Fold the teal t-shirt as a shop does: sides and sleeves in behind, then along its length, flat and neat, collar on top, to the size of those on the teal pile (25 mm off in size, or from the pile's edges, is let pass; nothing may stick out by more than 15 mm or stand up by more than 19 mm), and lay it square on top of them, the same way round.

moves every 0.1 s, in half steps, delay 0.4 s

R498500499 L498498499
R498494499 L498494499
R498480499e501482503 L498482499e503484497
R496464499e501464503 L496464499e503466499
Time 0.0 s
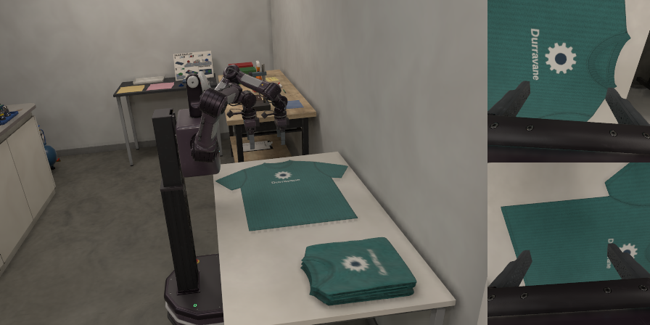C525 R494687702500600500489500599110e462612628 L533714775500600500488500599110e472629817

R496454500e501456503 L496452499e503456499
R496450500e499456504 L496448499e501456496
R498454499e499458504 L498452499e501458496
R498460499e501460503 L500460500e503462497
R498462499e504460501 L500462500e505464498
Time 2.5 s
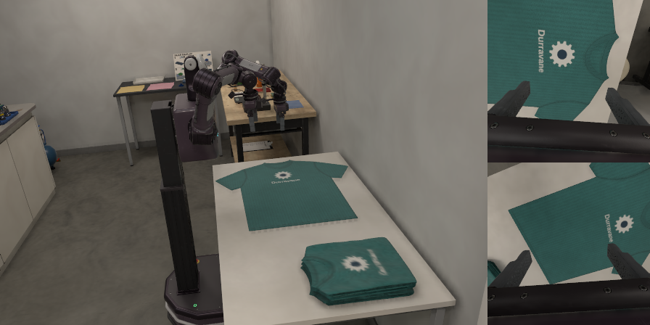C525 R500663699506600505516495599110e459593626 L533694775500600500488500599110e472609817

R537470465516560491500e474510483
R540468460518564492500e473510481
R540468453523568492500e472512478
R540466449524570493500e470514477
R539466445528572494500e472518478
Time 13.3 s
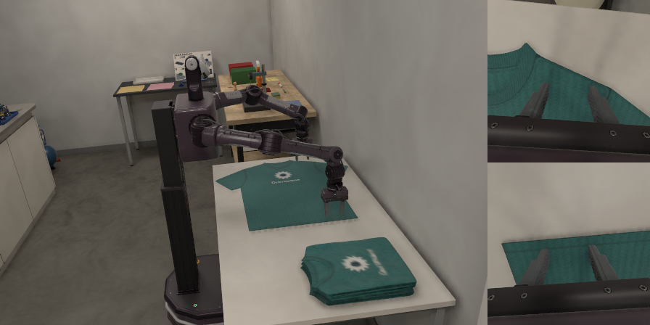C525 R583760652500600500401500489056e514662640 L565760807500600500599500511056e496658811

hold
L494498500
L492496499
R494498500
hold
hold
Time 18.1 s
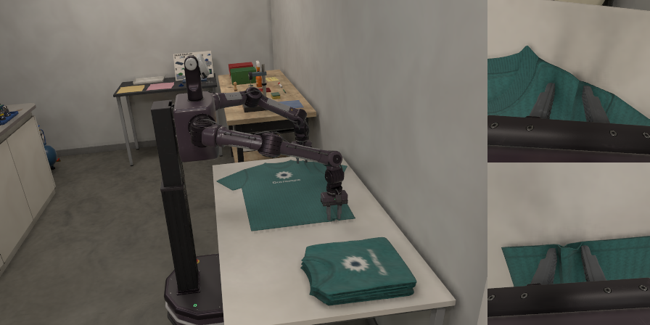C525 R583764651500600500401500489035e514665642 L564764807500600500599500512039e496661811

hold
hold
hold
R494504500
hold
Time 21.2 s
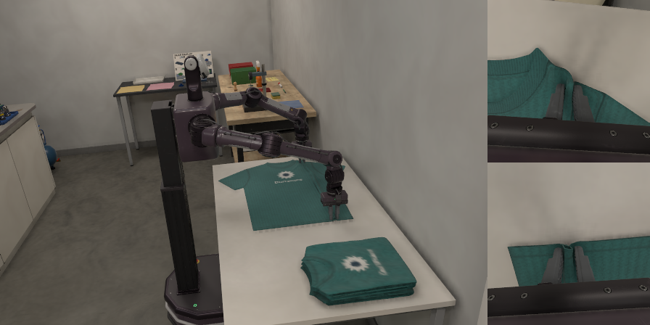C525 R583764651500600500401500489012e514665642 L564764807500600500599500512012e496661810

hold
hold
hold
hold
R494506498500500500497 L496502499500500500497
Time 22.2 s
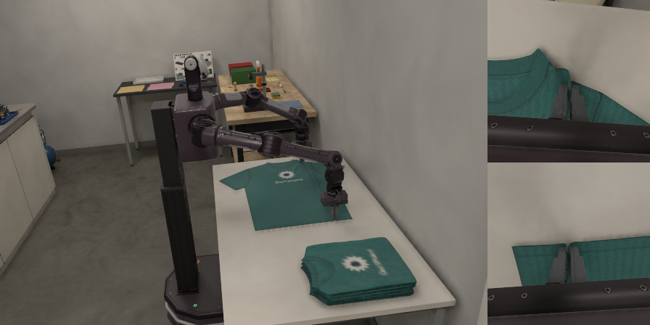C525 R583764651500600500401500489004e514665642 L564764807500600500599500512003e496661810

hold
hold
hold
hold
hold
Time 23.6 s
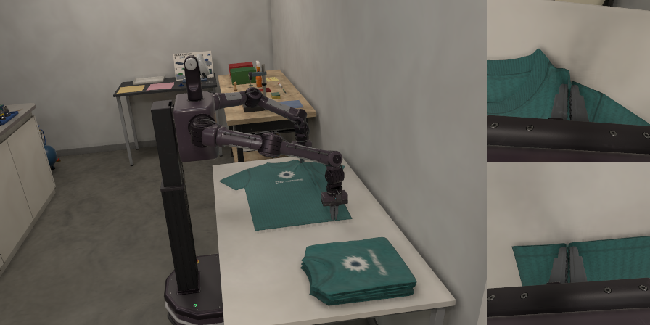C525 R583764651500600500401500489003e514665642 L564764807500600500599500512003e496661810

R493438497500500494500 L493440502503500493500
R493436497502500490500 L494438500503500488500
R494436498501500486500 L496436500501500487500
R496438500501500486500 L497436501501500487500e477464525
R497436501503500488500 L497436501501500487500
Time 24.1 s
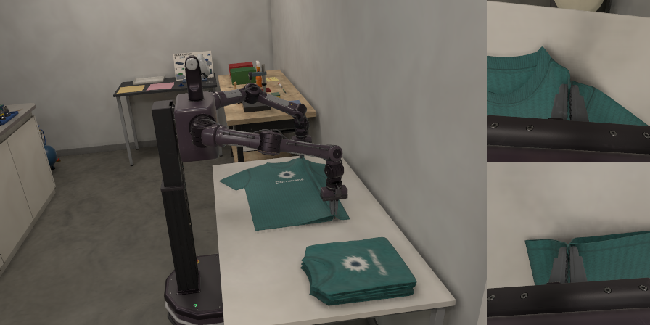C525 R582756651501600500401501489003e512659636 L564755808501600500599499512003e494655815

R497436501501500487500 L497438501503500486500
R497438501501500486500 L497438501503500486500
R498436499501500486500 L497436501501500486500
R498436499501500486500 L498436499501500486500
R500436500502500484500e478478479 L500436500502500484500
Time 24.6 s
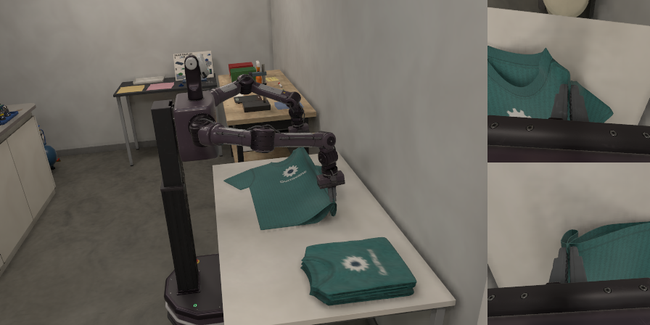C525 R581738651512599501401512489003e505650623 L564737808513599501599487511003e486644825

R502436501503500482500e480476481 L502436501502500484500
R502434501503500482500e480484481 L502436501500500483500
R502436501502500484500 L502436501502500484500
R502436501502500484500 L502436501502500484500
R502436501500500483500 L502436501503500482500e477482510
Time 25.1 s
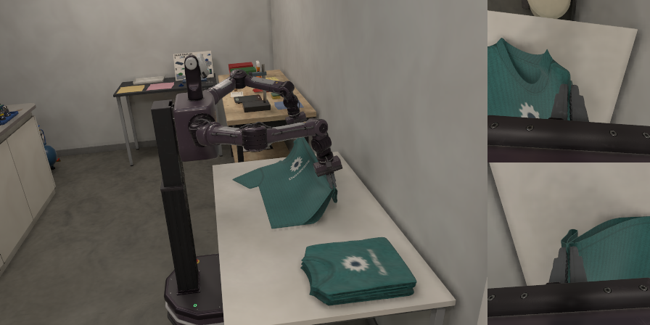C525 R582721651526596503404526489003e498645614 L564720808527596504596473511003e477638832

R503436499500500483500 L502436501503500482500e477482508
R502434501503500482500 L502436501502500484500e480488507
R500440500503500482500 L502438501500500483500e482492508
R502446501501500486500 L502444501502500484500e484492507
R502452501501500487500 L500454500503500488500e488492504
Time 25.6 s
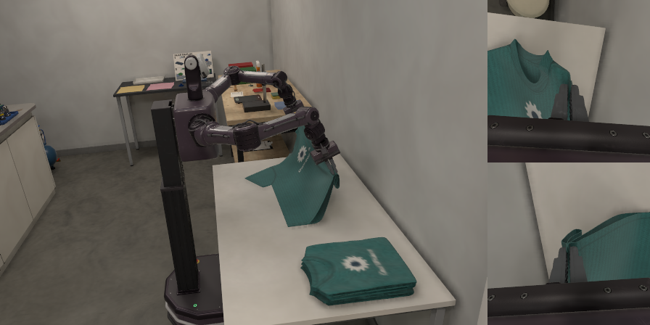C525 R583704651541591504410541490003e491641608 L565703808542591505590458510003e469633836

R500462500500500489500 L500462500502500490500
R500470500501500492500 L500470500501500492500
R498482499 L499482502
L497494501
R497498501
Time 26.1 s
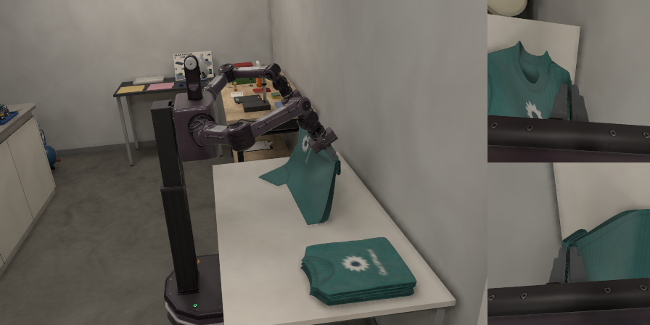C525 R584688651554584506417554490003e486639605 L566687808554584507583445509003e463631839

hold
hold
hold
hold
hold
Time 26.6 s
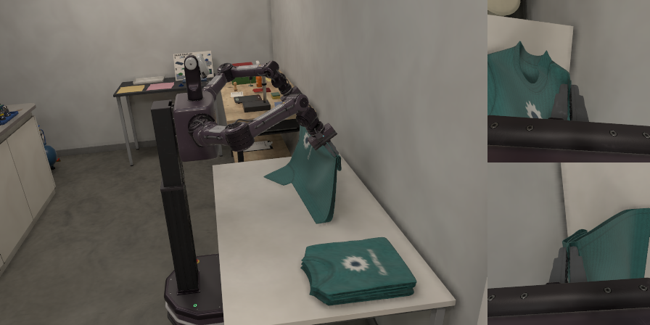C525 R584684651557582507418557491003e485639604 L566683808557582507581443509003e462630839

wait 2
R498498499
R498492499 L497494501
R497482501e505480504 L497482501e505482498
R497468501e503464503 L497468501e505466498
R496456499e503456503 L496456500e505458498
R496448499e505456504 L496448500e506456496
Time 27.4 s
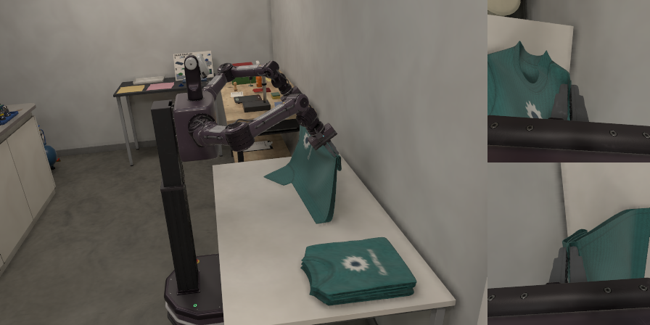C525 R584684651556582507418557491003e485639604 L566684808557582507582443509003e462630839

R498444499e507454505 L496444499e506454496
R497448501e507454505 L498450499e506454496
R497456501e505456504 L497456501e506456496
R498458499e505458504 L497458501e505458498
R496456499e505458504 L497456501e505458498
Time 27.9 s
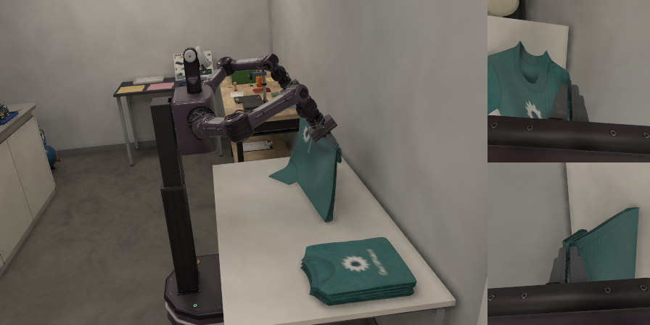C525 R584673651557582507418557491003e485630604 L566673808557582507581443509003e461622839

R496456499e505458504 L497456501e505458498
R496458500e505458504 L496458500e505458498
R497458501e505458504 L496458500e505458498
R498458499e505458504 L497456501e505458498
R498460499e505458504 L497460501e505460498
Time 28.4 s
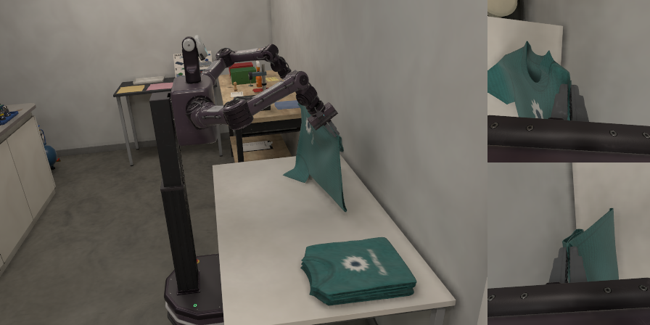C525 R584661651556582507418557491003e485618604 L566661808557582507581443509003e462609839

R496468500e504462501 L497470501e505462498
R496482500e504476501 L497482501e505476498
hold
hold
L498498499
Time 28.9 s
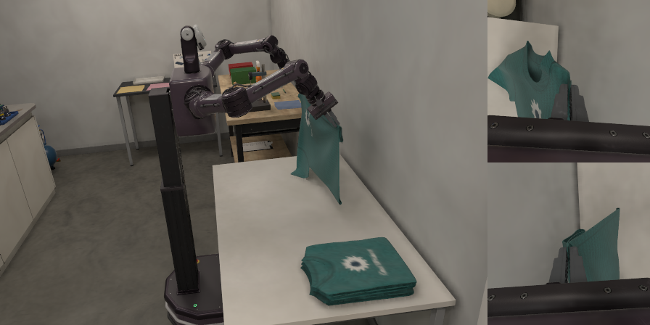C525 R584650651557582507418557491003e485606604 L566650808557582507581443509003e461598839

hold
hold
hold
hold
hold
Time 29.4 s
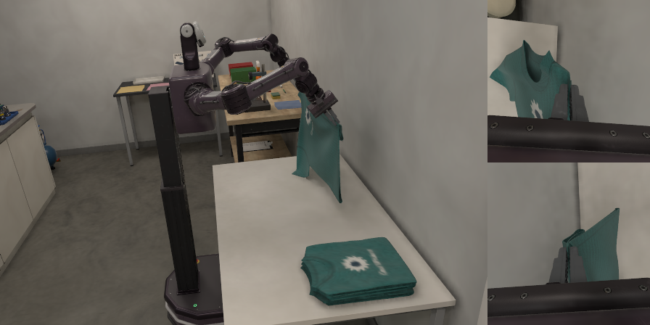C525 R584650651556582507418557491003e485603604 L566649808557582507582443509003e461595839

hold
hold
hold
hold
R498494499 L497496501
R506486500500500496500 L504486501500500496500
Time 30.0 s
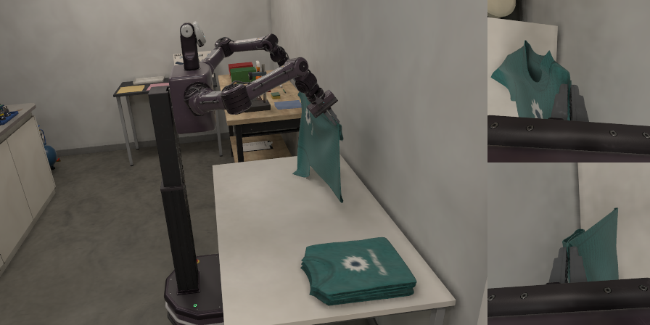C525 R584649651557582507418557491003e485603604 L566649808557582507581443509003e461595839

R514476503501500492500 L514476501500500494500
R520468504502500490500 L520468504502500490500
R525464503501500487500 L523464503503500488500
R525460503501500487500 L526460504501500486500
R527458502501500487500 L528458505501500486500
R529458503501500486500 L526458504501500486500
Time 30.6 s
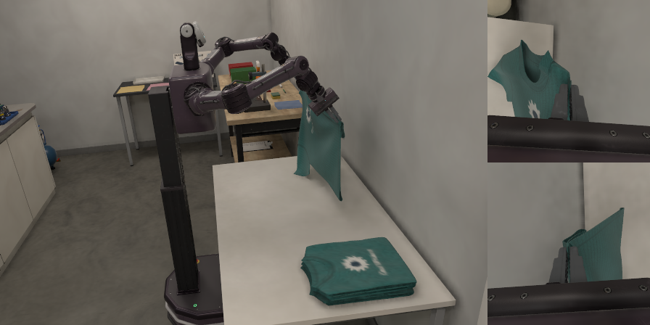C525 R587646651559580507420560491003e485603605 L569646808559580507580440509003e462595839

R528460505501500486500 L526460504501500487500
R528464505501500487500 L531464504501500487500
R533468504501500487500 L535468505503500488500
R537476504501500487500 L536476506503500488500
R540482503502502490500 L539482505502500490500e522492483
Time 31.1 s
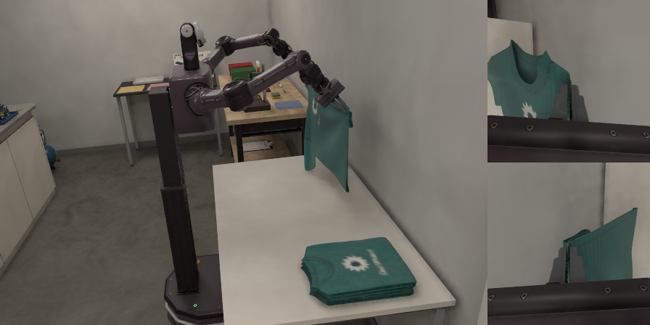C525 R595636652568573508428569491003e487601606 L577635809568572508572431508003e463593838

R543486506502500490500 L541488505502500490500
R543490506500500489500 L543488504500500489500
R541490505500500489500 L543492506500500489500
R539490505502500490500 L539490505502500490500
R535490503501500492500e521496523 L535492505501498492500
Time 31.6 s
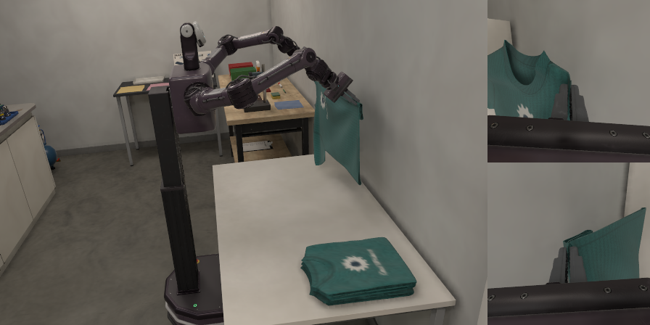C525 R606629653575566509435575493003e490600609 L588629810575565509565424506003e467592835

R529492503500500494500e522492526 L528492505501498492500
R523492503500500494500 L522492504500500494500
R516494502 L516494504
R508494501501502496500 L508494501501500496500
R500496500
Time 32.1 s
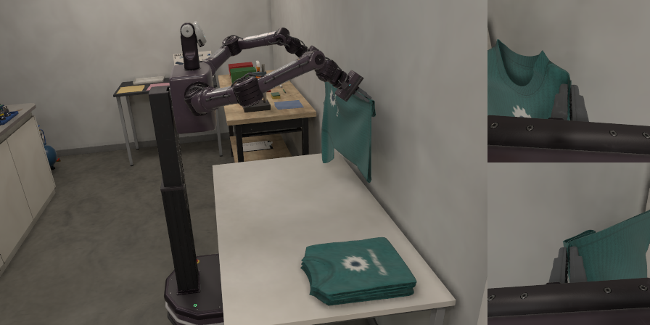C525 R618628655580560509441580493003e495600614 L600627812580559509559420507003e472592831

hold
hold
R496498500
hold
hold
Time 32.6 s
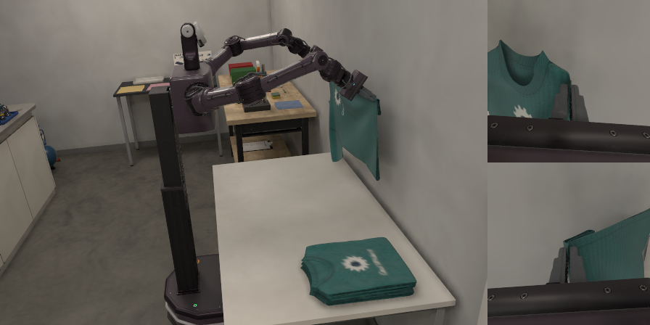C525 R622627655581558509443582494003e497600617 L603626812581557510557418506003e475593829

R497500501
hold
L496498500
hold
hold
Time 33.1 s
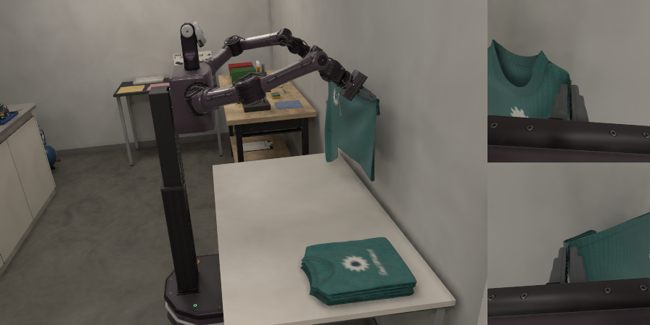C525 R621627655581558509443582494003e497600617 L603626812581557510557418506003e475593829

hold
hold
hold
hold
hold
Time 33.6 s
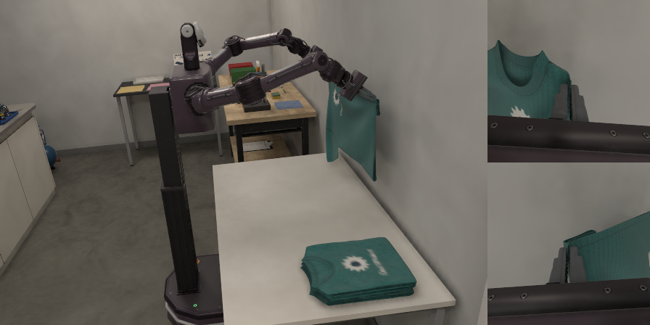C525 R621627655581558509443582494003e497600617 L603626812581557510557418506003e475593829

hold
hold
hold
hold
hold
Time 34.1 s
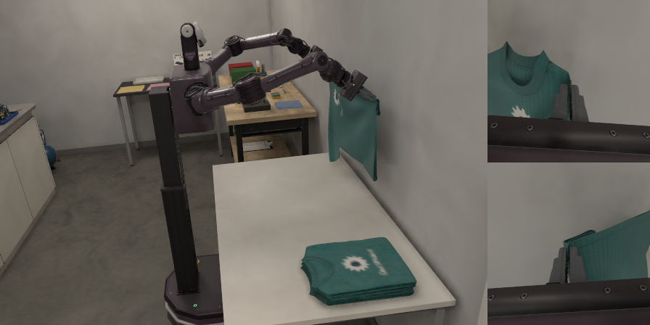C525 R621627655581558509443582494003e497600617 L603626812581557510557418506003e475593829

hold
hold
hold
hold
hold
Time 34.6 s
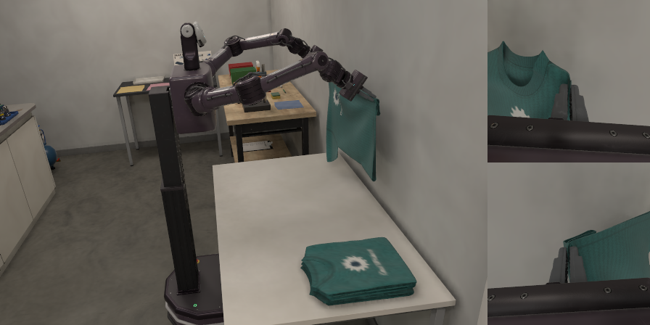C525 R621627655581558509443582494003e497600617 L603626812581557510557418506003e475593829

hold
hold
hold
hold
hold
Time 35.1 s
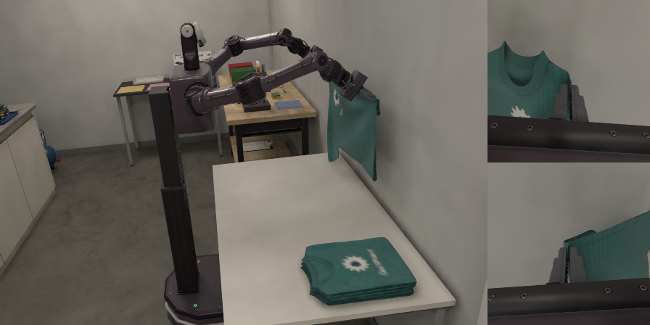C525 R621627655581558509443582494003e497600617 L603626812581557510557418506003e475593829

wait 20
R492510499 L491510501
R488522497 L487524499
R484530498 L483532500
R479530498 L479532498
R471532497 L473532498e491508512
R467532497 L467532497499500502500
R463530496500500500500 L463528496
R461528495499500502500 L460530497
